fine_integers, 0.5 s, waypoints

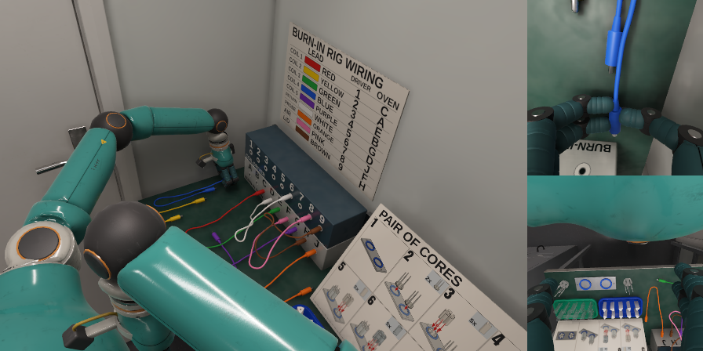R 198 -63 326, 0 0 -100, 0 100 0, 126, tips 0 -75 146, 12 74 147, -12 74 147. L 600 525 15, 13 -3 -99, 0 100 -3, 5, tips 0 12 128, 12 -9 129, -12 -11 130. Base. Camera 168 -317 840, 43 63 -64, 85 -52 6
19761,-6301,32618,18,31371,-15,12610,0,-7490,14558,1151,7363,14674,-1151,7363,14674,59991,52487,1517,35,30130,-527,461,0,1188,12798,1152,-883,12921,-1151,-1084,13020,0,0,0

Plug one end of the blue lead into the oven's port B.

19754,-6318,32679,7,31418,0,12610,0,-7487,14559,1152,7361,14675,-1151,7361,14675,61114,46861,3902,389,30001,-1699,0,0,-214,11989,1152,114,12340,-1152,173,12355,-2,-35,-2
